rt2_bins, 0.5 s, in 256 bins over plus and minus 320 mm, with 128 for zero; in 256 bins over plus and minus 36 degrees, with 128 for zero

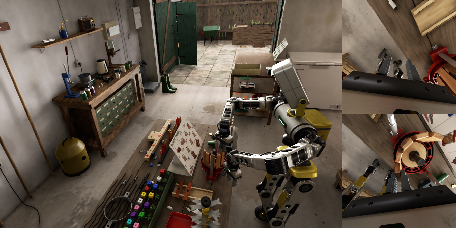R 438 -56 983, 1 0 -100, 69 -72 0, 11. L 421 169 914, -1 0 -100, 46 -89 0, 38. Base. Camera 676 1101 1966, 7 -86 -51, -100 -4 -7

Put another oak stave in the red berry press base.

0 128 127 117 131 129 128 255 128 128 128 128 128 128 166 128 128 128
